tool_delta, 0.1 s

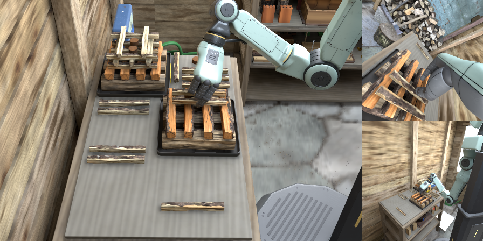R 62 875 1026, -33 94 2, -5 0 -100, 12, tips 19 34 149, 20 79 150, 8 51 83, -13 49 77. Base. Camera 1015, 1 69 73, 100 -1 0

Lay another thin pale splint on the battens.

R498551499499501499502t500499500i500501500m500501505r500500503
